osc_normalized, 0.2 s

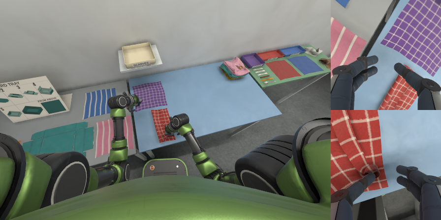R 353 -79 788, 2 -21 -98, 10 -97 21, 39, tips 0 -29 146, 12 28 147, -12 28 147. L 530 193 902, 22 6 -97, 62 -78 9, 30, tips 0 24 145, 12 -23 147, -12 -23 147. Base. Camera 97 -3 1634, 48 -2 -88, -4 -100 0

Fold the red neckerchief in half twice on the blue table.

[0.076, 0.024, -0.001, -0.001, 0.002, -0.010, 0.37, 0.000, 0.000, 0.000, 0.000, 0.000, 0.000, 0.000, 0.000, 0.000, 0.000, 0.000, 0.000, 0.000, 0.000, 0.000, 0.53, 0.000, 0.000, 0.000, 0.000, 0.000, 0.000, 0.000, 0.000, 0.000, 0.000, 0.000, 0.000]
